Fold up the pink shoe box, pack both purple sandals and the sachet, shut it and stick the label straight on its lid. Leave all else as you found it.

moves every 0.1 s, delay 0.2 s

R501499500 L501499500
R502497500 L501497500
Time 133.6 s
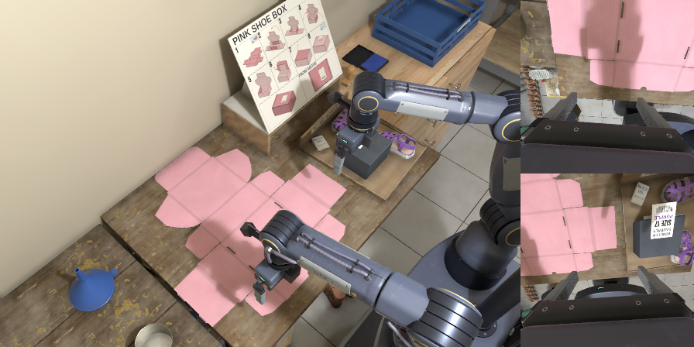C554 R559733433500600500568500574110e636681421 L512751356500600500568500574110e574680310

R502491500e500492500 L501491500e500491500
R501483500e500483500 L502482500e500483500
R501475500e499478500 L502475500e500477500
R501473500e499479500 L501473500e500478500
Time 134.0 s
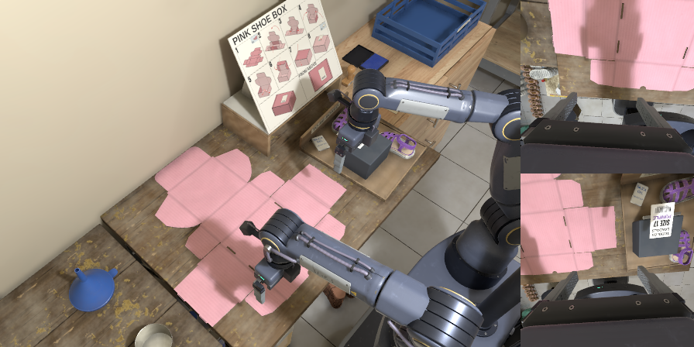C554 R559731433500600500568500574110e636680421 L512749356500600500568500574110e574679310

R501473500e499478500 L501473500e500478500
R501477500e500478500 L501476500e500478500
R502479500e500478500 L502479500e499479500
R502479500e500478500 L501479500e499478500
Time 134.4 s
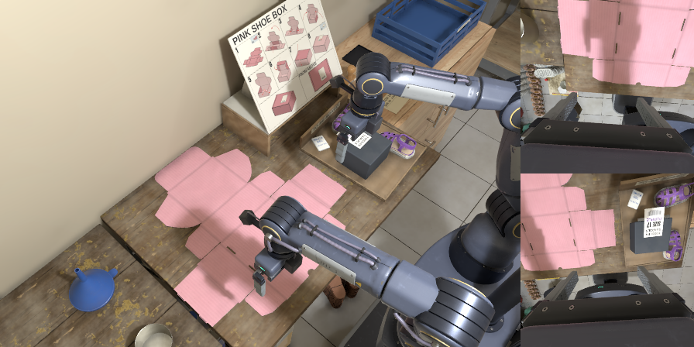C554 R559720433500600500568500574110e636671421 L512738356500600500568500574110e574670310

R502478500e500478500 L501479499e500478501
R501483500e500479501 L501482500e499478501
R501490500e500485501 L502489501e499485501
hold
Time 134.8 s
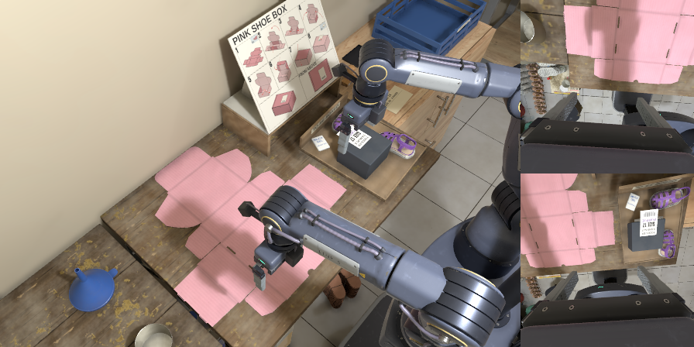C554 R559711433500600500568500574110e636662421 L512730356500600500568500574110e574661310

hold
hold
hold
hold
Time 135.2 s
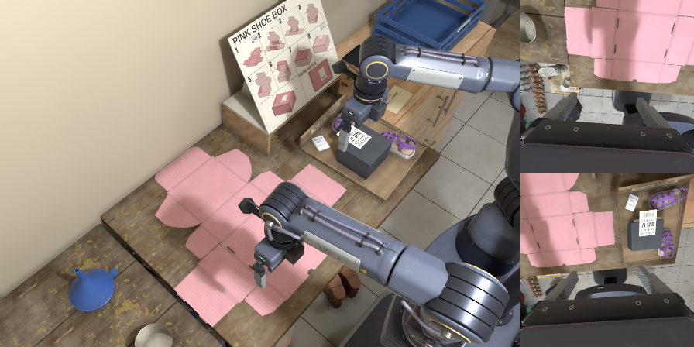C554 R559710434500600500568500574110e636658422 L512728356500600500568500574110e574657310

B501505500
B503515500
B505529500
B508542500
B510553500
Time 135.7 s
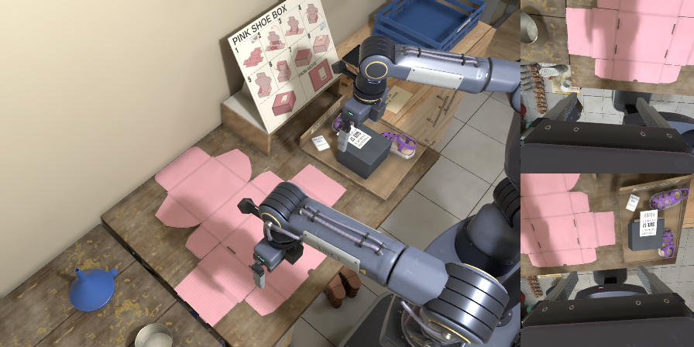C554 R558710433500600500568500574110e634658420 L510728356500600500568500574110e572657308

B511559501
B511562501
B511562500
L502499500 B511559500
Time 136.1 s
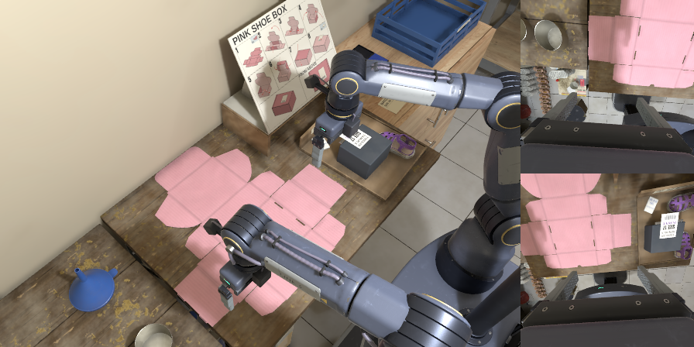C554 R540710420500600500568500574110e617658408 L493728343500600500568500574110e555657296

B510552500
B508543501
B505530500
B503516500
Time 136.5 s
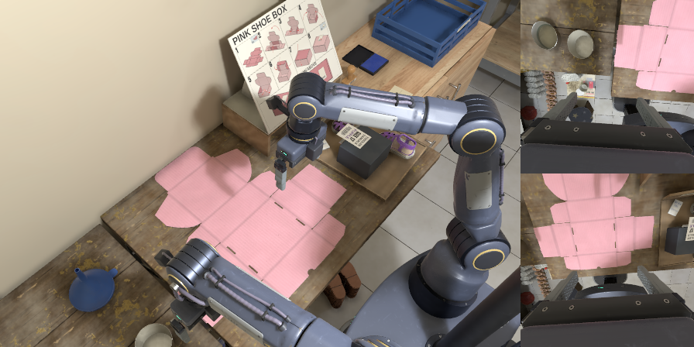C554 R520710404500600500568500574110e598658393 L473728327500600500568500574110e535657281

hold
hold
hold
hold
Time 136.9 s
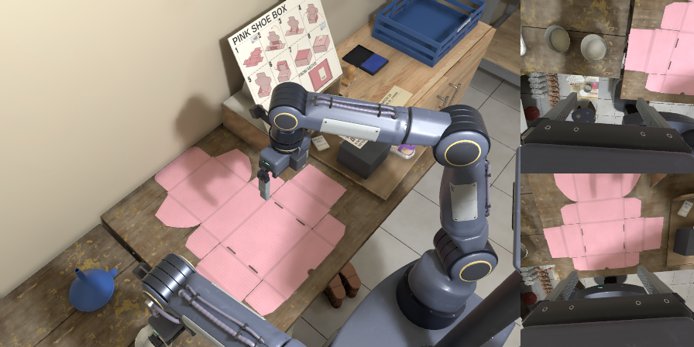C554 R514710399500600500568500574110e591658388 L467728322500600500568500574110e529657276

hold
hold
hold
R510521498498500502460 L512514509499500501460
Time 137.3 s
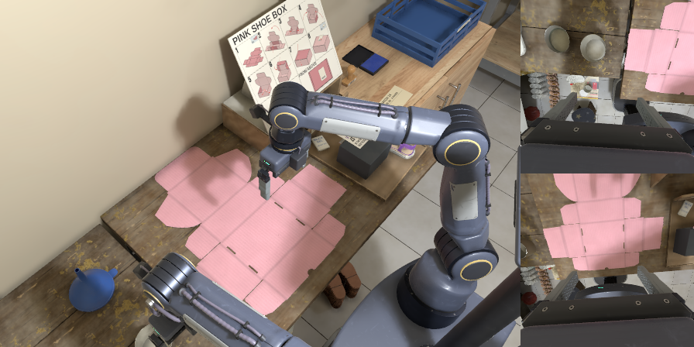C554 R514710399500600500568500574110e591658388 L466728322500600500568500574110e529657276

R518542495495500505460 L523529518498500502460
R523552494494500506460 L529536523498500502460
R522551493494500506500 L528535523498500502500
R521551493494500506460 L527535523499500502460
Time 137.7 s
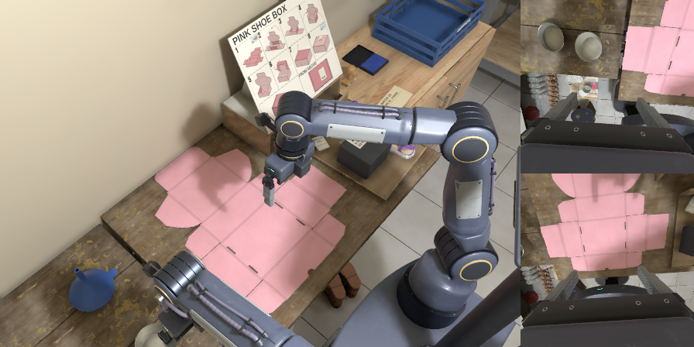C554 R517719399498600497568504574110e596657389 L471734326499600499568502574110e528657276

R522552493494500506460 L528536523499500502460
R522551494494500506460 L528535523498500502460
R522551494494500506460 L527535522498500502460
R519546495494500505460 L524532520499500502460
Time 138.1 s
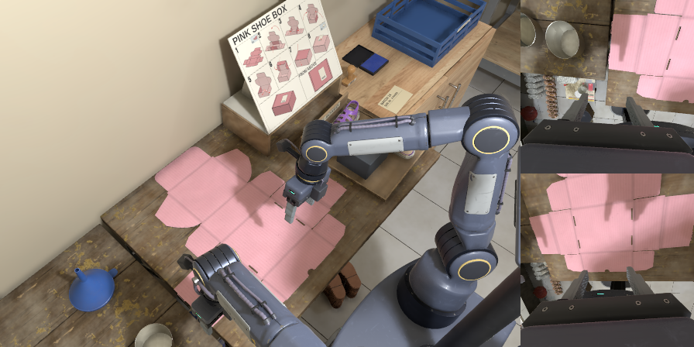C554 R526741396489599488567516573063e605656392 L482749336496600496567505574063e525657280

R517539495495500504466 L521527517499500501466
R514531496496500504500 L518522514499500501500
R510523497 L514516511
R507516498499500502500 L509510507
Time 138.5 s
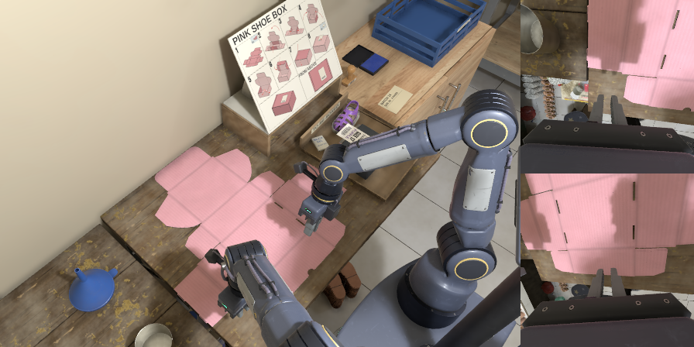C554 R534761394482596480565527571005e606657396 L492763344494600493567509574006e518658289

R504509498499500501500 L505506503500500500500
R503504499 L503502501
hold
hold
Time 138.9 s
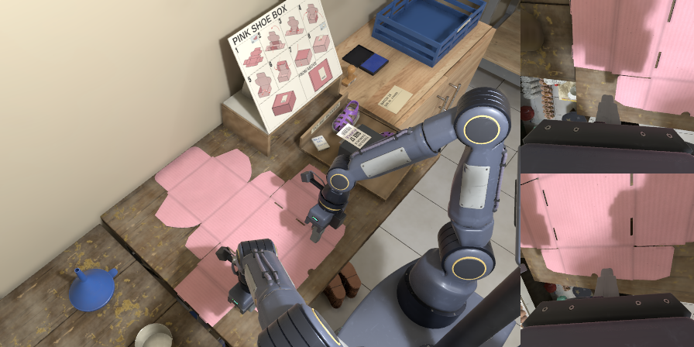C554 R537768393479595477564531570000e605658399 L496768348493599492567510574000e515659295

hold
hold
hold
R501499499 L501499499
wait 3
R500518499 L500521499
R500535499 L500539499
